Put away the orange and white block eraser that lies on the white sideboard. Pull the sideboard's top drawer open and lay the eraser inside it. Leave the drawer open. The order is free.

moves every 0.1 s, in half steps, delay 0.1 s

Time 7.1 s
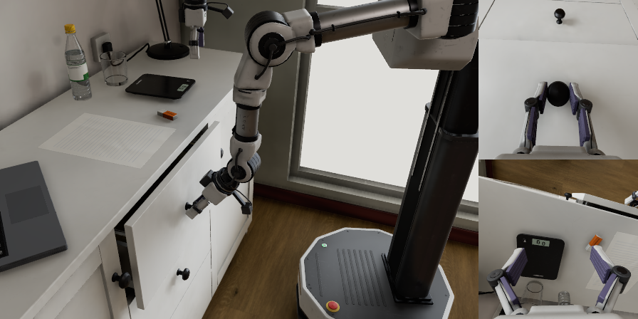C532 R473604571500600500493500400096e541508579 L478684486442579521465500406035e519562476

L581496472
L581498472
L584498472
L584498472
L583498473
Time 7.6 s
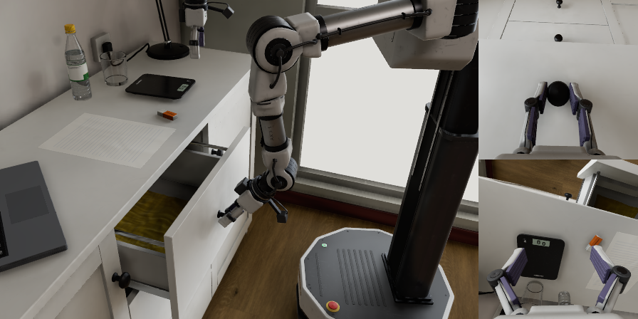C532 R473604571500600500493500400096e541508579 L501684477442579521465499406035e521563465

L584498472
L580498474
L573498476
L558498481
L548498483
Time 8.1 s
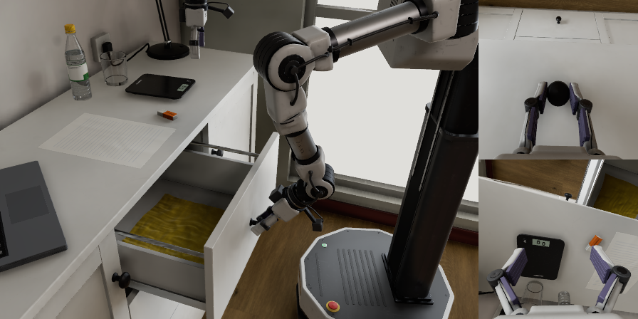C532 R473604571500600500493500400096e541508579 L521684470442579521465499406035e525568454

L535498490
L524498494500500500519
L513498498
L506498500501500498500
L503498500
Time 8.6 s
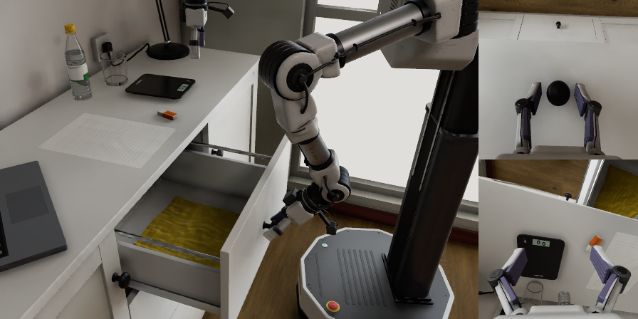C532 R473604571500600500493500400096e541508579 L526684468442579521465500406054e527569450

hold
hold
hold
hold
hold
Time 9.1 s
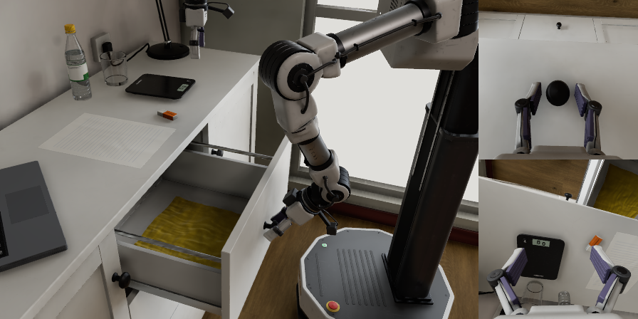C532 R473604571500600500493500400096e541508579 L526684468442579522465500406054e527569450

hold
L505496504
hold
hold
R505498504 L502496501
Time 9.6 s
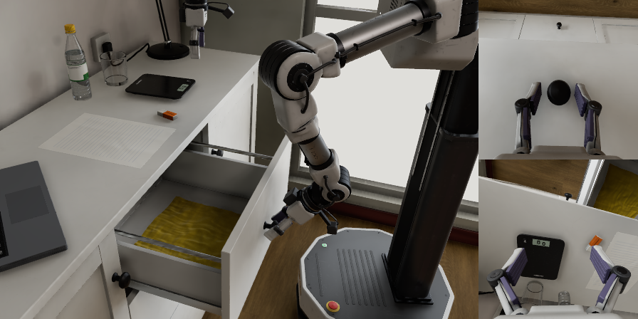C532 R473604571500600500493500400096e541508579 L526683468442579522465500406054e527569450

R508498509 L506490500
R513498516 L513482498
R522498529 L520468498
R529498540 L524454499498498496500
R531498547 L520442507497494485500
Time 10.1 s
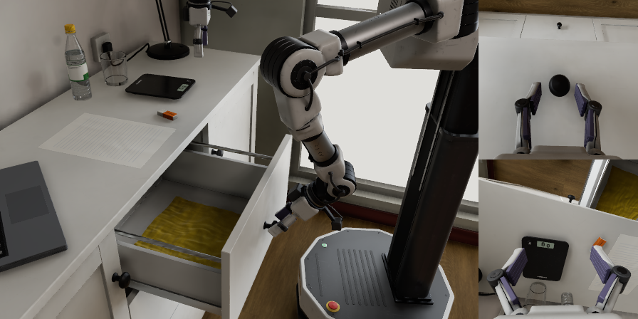C532 R477604576500600500493500400096e542504581 L530677467443580521466500406054e527564445

R531498547 L517432517496490473500
R524498536 L515422526496488468500
R516500521 L515414531496490465500
R508498509 L514404539497494463500
R505498504 L508400543497500466497
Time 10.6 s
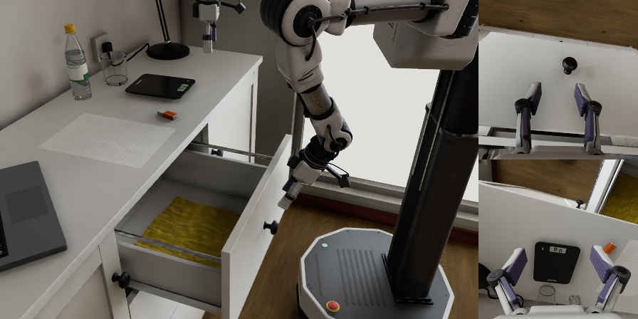C532 R482604584500600500493500400096e544500585 L534656474467593514474505404054e526534447

L497404547492508469500
L483410548486516473500
L460422547480520478500
L439438548477522483500
L425456552478522489500
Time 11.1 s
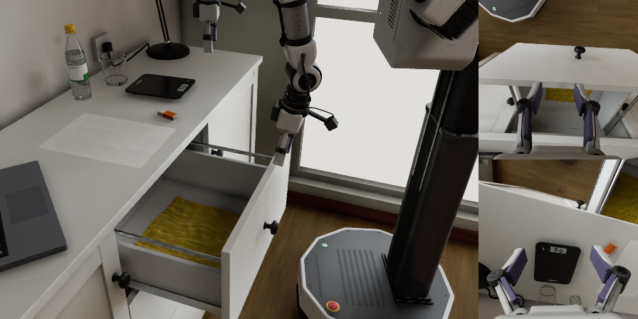C532 R482604584500600500493500400096e544500585 L526634486489599503462498407051e530502481

L419470552481518494500
L417482558487514497500
L416488562493510499500
L416490568497508500500
L418490569502506501500
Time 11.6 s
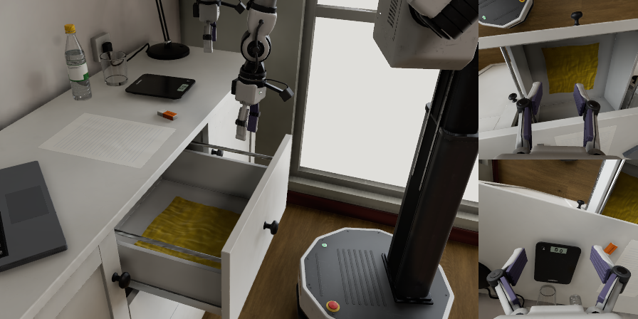C532 R482604584500600500493500400096e544500585 L503629502493599492451489414051e535501510

L418492569507504501500
L415492569510504501500
L415492567510504503500
L415490567510504503500
L415490567512504505500
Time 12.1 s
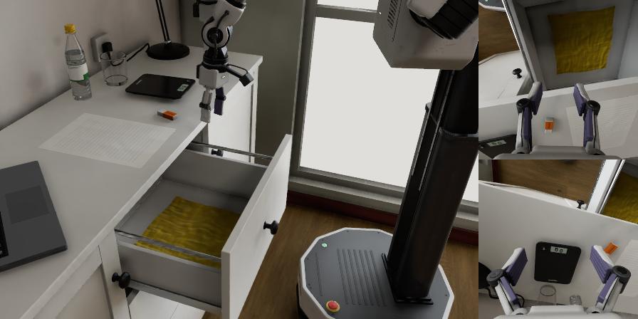C532 R482604584500600500493500400096e544500585 L481627522493600498448494415051e533510516

L414490564512506508500
L414492564512506510500
L417492561512506510500
L426492553512506510500
L442494540511504509500
